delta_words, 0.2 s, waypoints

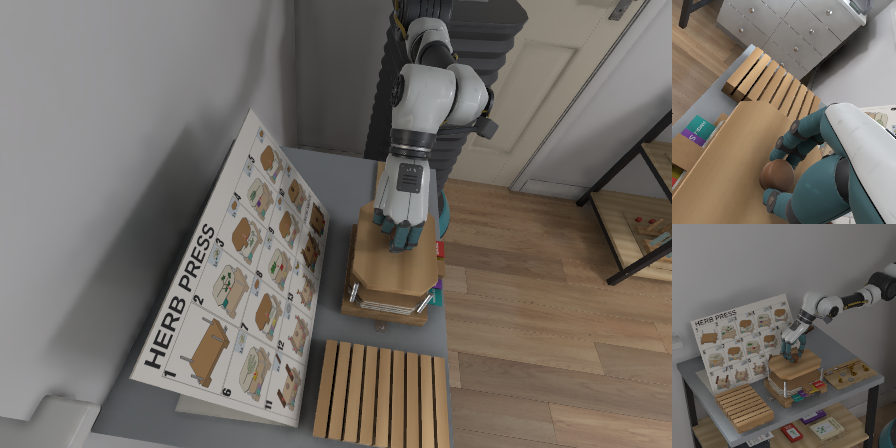R 143 454 317, 0 100 0, -11 0 -99, 23, tips 15 26 124, 24 64 125, 6 64 126, -10 43 56, -22 42 51. Base. Camera 608, 6 80 59, 100 -8 0

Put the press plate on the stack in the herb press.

R right 2 down 1 tipnear 1 tipleft 2 close 15t503530489i497484494m500485494r500500500l500500500 B500500500
